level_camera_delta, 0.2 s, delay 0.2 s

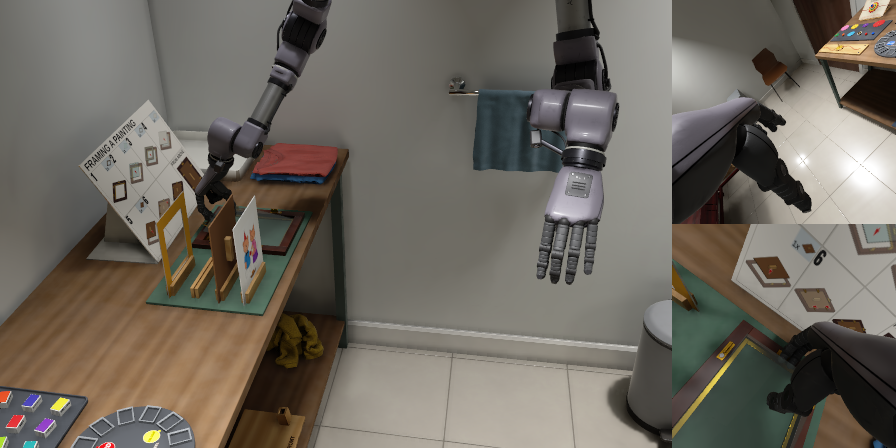R -333 940 1662, 34 94 -7, -91 35 20, 46, tips 15 16 124, 23 77 126, 5 77 125, -11 40 66, -27 38 59. L 320 642 972, 0 100 0, 42 0 91, 96, tips 15 12 123, 26 -105 124, 5 -106 125, -16 -106 122, -40 -102 103. Base. Camera 996, -2 51 86, 100 4 0

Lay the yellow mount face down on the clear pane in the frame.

R485490504500500501501t500500500i500500500m500500500r500500500l500500500 L500500500500500500500 B500500500
